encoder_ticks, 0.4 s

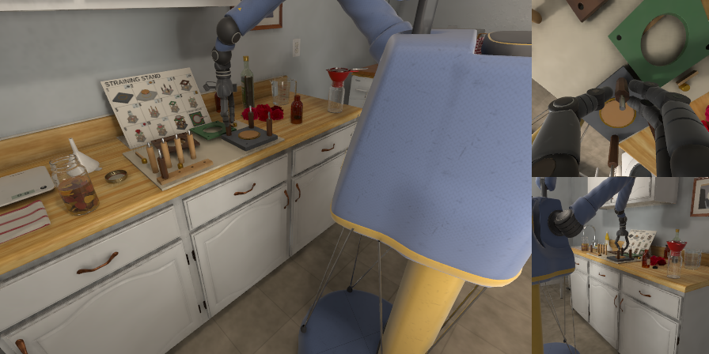R joints 136 17 -141 109 -45 31 -128, 744 -103 1014, 1 1 -100, 53 -85 0, 24, tips 0 -24 176, 15 23 178, -15 23 178. Torso joints 622. Base. Camera -36 776 1426, 48 -71 -52, -84 -54 -2
3596,2242,445,3283,1541,2401,597,24,0,-24,176,15,23,178,-15,23,178,622,0,0,2048

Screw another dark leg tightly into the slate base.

3582,2257,472,3284,1508,2387,601,15,0,-20,176,15,17,178,-15,19,178,622,0,0,2048
